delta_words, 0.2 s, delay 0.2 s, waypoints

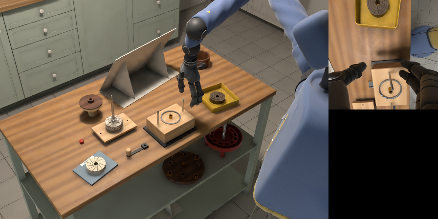R 126 1139 1451, 0 100 1, 50 1 -86, 89, tips 0 -57 176, 15 55 178, -15 55 178. Camera 2122, 1 64 76, 100 -1 0

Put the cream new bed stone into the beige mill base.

R left 94 down 4 near 80 ccw 2 open 1t500500500i500500500m500500500
